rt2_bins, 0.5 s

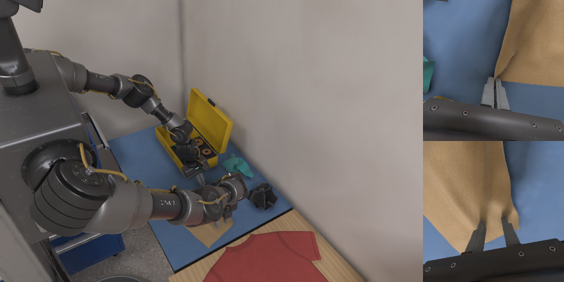R 530 -81 16, 0 0 -100, 100 -1 0, 32. L 567 140 20, 24 -21 -95, -97 -2 -24, 2. Base. Camera 88 -672 1072, 41 64 -65, 85 -52 3

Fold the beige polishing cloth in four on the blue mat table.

0 128 128 126 128 128 128 181 128 128 128 128 128 128 250 128 128 128
